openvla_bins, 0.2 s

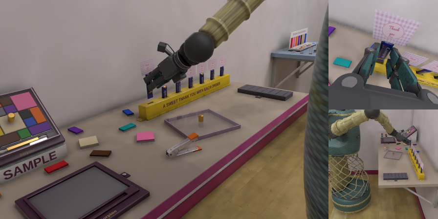R -36 -98 975, -59 35 73, 67 -30 68, 26. Base. Camera 388, -5 -93 -35

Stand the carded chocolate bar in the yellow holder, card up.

126 127 130 130 129 133 55 128 128 128
